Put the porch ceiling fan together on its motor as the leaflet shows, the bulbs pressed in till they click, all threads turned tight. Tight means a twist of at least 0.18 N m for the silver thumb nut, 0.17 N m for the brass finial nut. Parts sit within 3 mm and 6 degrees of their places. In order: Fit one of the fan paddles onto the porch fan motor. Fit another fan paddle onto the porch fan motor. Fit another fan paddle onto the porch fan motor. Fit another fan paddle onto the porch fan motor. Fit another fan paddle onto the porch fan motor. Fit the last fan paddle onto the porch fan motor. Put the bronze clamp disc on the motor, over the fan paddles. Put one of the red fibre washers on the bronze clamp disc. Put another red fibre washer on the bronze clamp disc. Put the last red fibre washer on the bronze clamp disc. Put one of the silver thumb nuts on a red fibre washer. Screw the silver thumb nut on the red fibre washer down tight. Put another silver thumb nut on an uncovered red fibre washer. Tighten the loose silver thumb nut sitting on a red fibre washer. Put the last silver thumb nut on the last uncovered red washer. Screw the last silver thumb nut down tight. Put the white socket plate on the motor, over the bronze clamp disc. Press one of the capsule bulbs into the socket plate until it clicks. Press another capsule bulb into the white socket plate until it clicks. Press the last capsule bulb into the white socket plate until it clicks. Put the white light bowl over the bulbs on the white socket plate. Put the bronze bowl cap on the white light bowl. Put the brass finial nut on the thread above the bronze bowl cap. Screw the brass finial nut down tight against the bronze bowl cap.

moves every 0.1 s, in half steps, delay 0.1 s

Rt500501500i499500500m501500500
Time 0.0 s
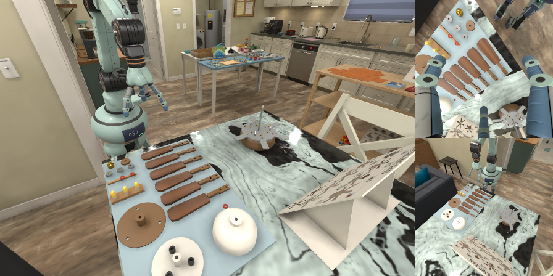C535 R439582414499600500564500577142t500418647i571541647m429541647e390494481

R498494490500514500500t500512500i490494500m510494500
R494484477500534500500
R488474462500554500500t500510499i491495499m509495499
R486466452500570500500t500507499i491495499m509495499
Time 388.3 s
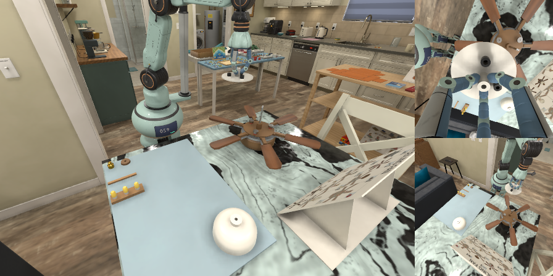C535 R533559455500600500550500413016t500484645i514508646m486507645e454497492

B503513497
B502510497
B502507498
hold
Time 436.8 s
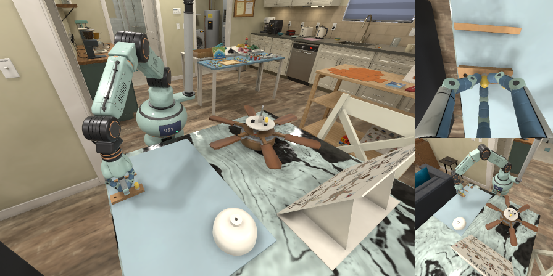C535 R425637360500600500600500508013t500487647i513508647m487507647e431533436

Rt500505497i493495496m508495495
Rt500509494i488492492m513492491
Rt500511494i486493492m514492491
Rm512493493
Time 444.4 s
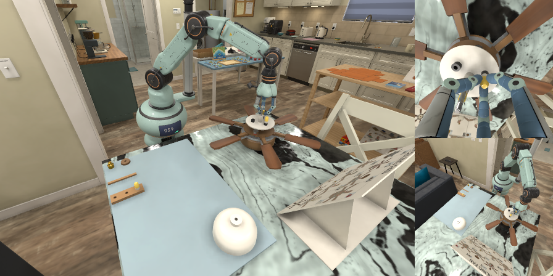C535 R567609454500600500594500535009t500489645i512507645m489506646e491519484

R500502500500502500500
R500506500500506500500
R500506500
R500504500
R500502500
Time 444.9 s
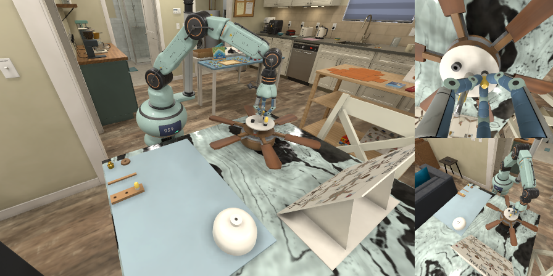C535 R568610454500600500595500532009t500489645i512507645m489506646e491519484

hold
hold
Rt500511494i486492492m514492491
Rt500501500i499500500m501500500
Rt500498500i502501500m498501500
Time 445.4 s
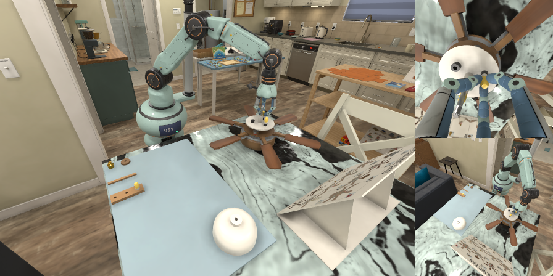C535 R568610454500600500595500532010t500488645i512507645m489506646e492519484

Rt500496500i503502500m497502500
hold
hold
Rt500498500m498501500
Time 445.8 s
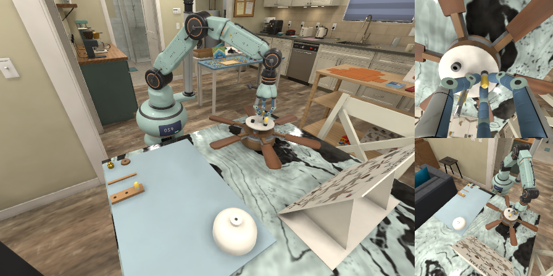C535 R568610454500600500595500532017t500485646i515509646m486508646e491519484

Rt500497500
Rt500497501i501501501m498501501
hold
Rt500498501i501501501
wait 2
R500490500t500499500i501501500m499501500
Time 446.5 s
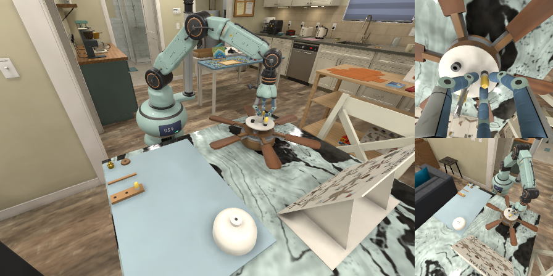C535 R568610454500600500595500532023t500480647i517510647m483510647e491519484

R500474500t500499500
R500446500
R498424499i501500500
R483412490500504500500
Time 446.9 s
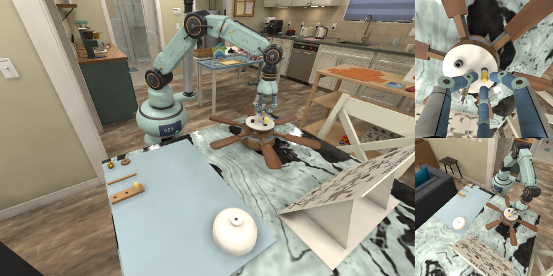C535 R568604454500600500595500532025t500479647i517511647m482510647e490517485

R465416476500510500500
R435444457500516500500
R413476442500522502500
R403498434500526502500
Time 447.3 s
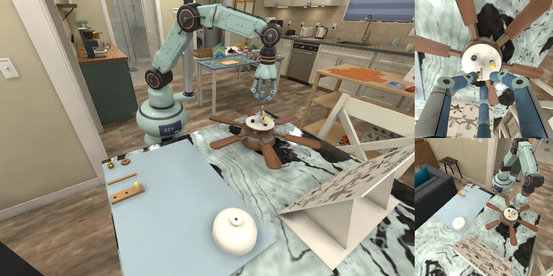C535 R560587448501600500597499525025t500479647i518510647m482510647e482511485

R400510433500528502500
R400518433500528500500
R400522433500526500500
R400524433500526502500
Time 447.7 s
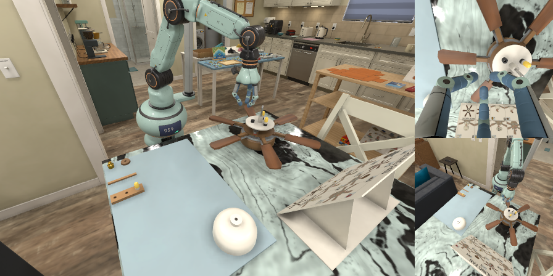C535 R538589434501600500600499505025t500479647i518510647m482510647e469504482

R400524433499526502500
R400524433499526502500
R400524433500528500500
R400524431500528500500
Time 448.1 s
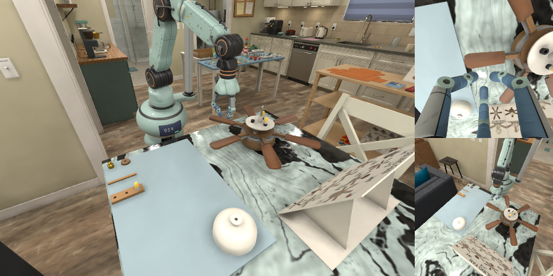C535 R516594419500600500599500485025t500479647i518510647m482510647e461502479

R398526433499526502500
R401526435499526502500
R400526433499526502500
R400524433499526502500
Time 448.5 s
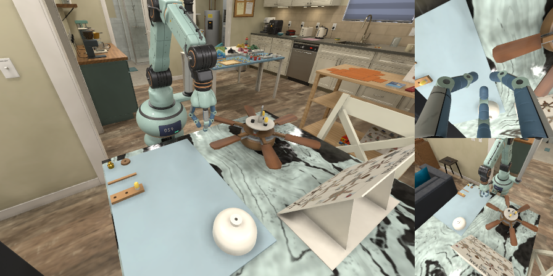C535 R493600405501600501594500465025t500479647i518510647m482510647e454503474

R400524433498526500500
R401526435498526500500
R401526435499528502500
R400526433500528502500
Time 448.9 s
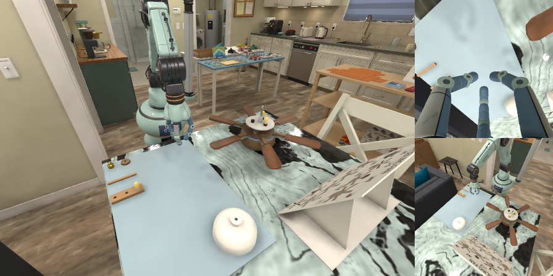C535 R471605390501600500585499447025t500479647i518510647m482510647e449506465

R402524432500526500500
R403526434498526500500
R403528436499526502500
R411538442499522502500
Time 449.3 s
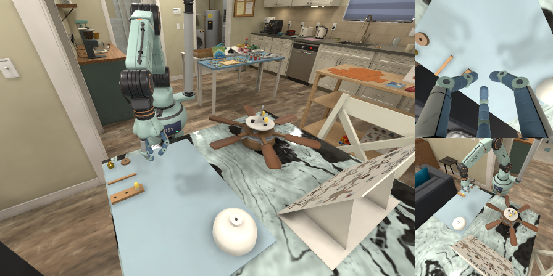C535 R449611375501600501572500430025t500479647i518510647m482510647e442514454

R428550452498518500500
R460556471498512500500
R487550491
R500530500
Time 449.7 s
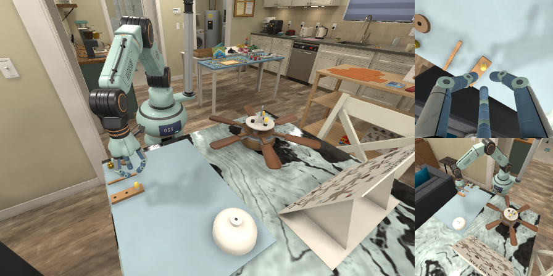C535 R434621365501600501561500421025t500479647i518510647m482510647e435523444

hold
hold
hold
R500522500
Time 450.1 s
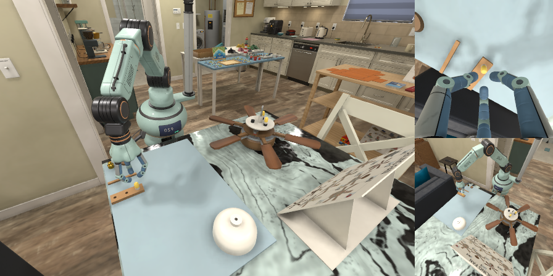C535 R434625365500600500561500421025t500479647i518510647m482510647e435524443

R500542500
R500548500
R500542500
R500534502
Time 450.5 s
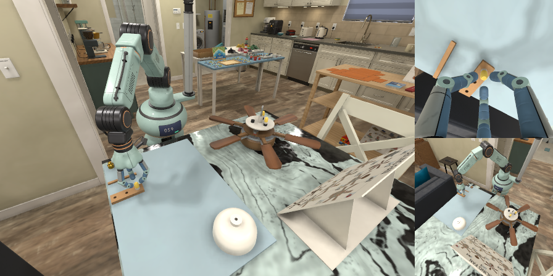C535 R434633365500600500561500421025t500479647i518510647m482510647e435527441

R500524502
R500512500
hold
hold
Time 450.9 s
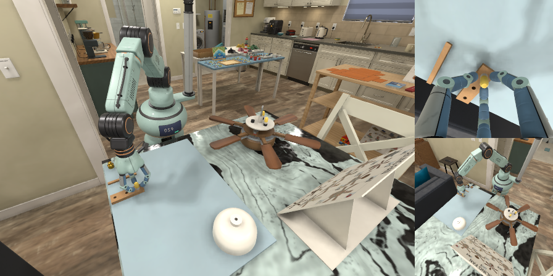C535 R434637365500600500561500421025t500479647i518510647m482510647e436529439

Rt500505500i495497500m505497500
hold
Rt500505500m505497500
Rt500505500i495497500m505497500
Rt500505500i495497500m505497500
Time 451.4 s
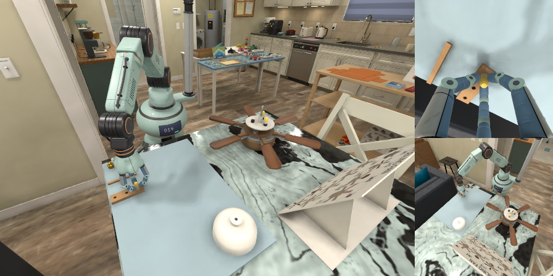C535 R434637365500600500561500421015t500484647i514508647m487508647e436529439

Rt500501499i499499499m502499499
Rt500504497i494497496m506496496
Rt500508495i489494492m511493492
Rt500511494i485492491m514492491
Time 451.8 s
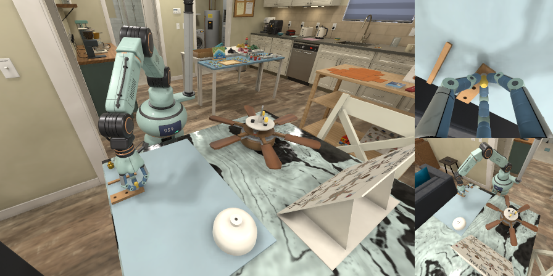C535 R434637365500600500561500421012t500486646i512507647m488507647e435529439

Rt500511495i487492492
Ri487493493
hold
hold
